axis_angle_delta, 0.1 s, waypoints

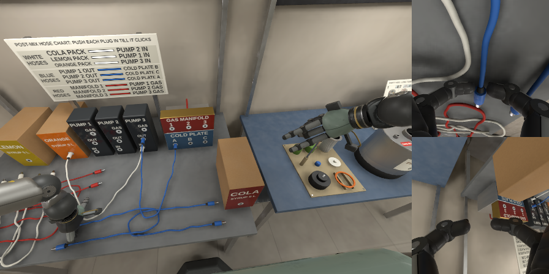R 491 -388 329, 54 38 -75, -57 82 0, 25, tips 0 -22 129, 23 102 130, 0 21 130, -23 101 131. L 376 477 2, 3 33 -94, -99 -14 -8, 13, tips 0 17 128, 23 -102 130, 0 -14 130, -23 -102 130. Base. Camera 132 -11 737, 66 -9 -74, -13 -99 0

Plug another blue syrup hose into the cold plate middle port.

right position: 0.0 0.0 0.0; rotation: -0.19 0.69 -0.70 0.2; gripper: 2.5; thumb: 0.0 -0.1 0.0; index: 0.0 0.2 -0.2; middle: 0.0 0.0 0.1; ring: 0.0 0.2 -0.2
left position: 0.0 0.0 0.0; rotation: -0.08 0.17 0.98 0.2; gripper: 2.2; thumb: 0.0 0.2 0.1; index: 0.0 -0.1 -0.1; middle: 0.0 -0.5 0.2; ring: 0.0 -0.1 -0.1
base: 0.0 0.0 0.0
